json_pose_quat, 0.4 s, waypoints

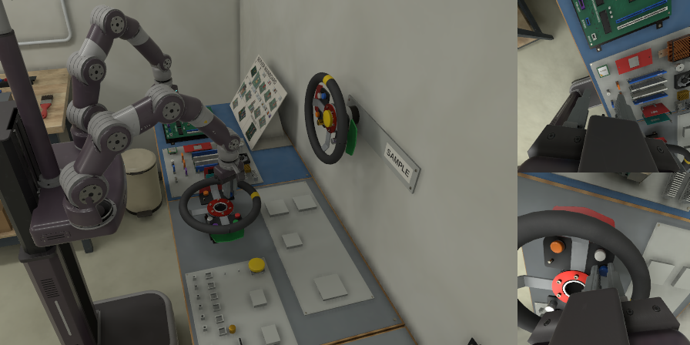R 489 -37 964, 1 1 -100, 92 39 1, 16. L 331 393 1063, 1 0 -100, 87 -50 1, 46. Base. Camera 247 -1178 1951, 23 76 -61, 96 -28 2
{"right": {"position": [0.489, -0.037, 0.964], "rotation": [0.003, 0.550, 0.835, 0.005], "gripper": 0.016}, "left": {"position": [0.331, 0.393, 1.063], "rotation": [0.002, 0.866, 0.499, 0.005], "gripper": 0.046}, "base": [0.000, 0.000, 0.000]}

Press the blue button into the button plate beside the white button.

{"right": {"position": [0.489, -0.039, 0.958], "rotation": [0.000, 0.550, 0.835, 0.003], "gripper": 0.000}, "left": {"position": [0.333, 0.393, 1.063], "rotation": [0.001, 0.866, 0.499, 0.004]}}
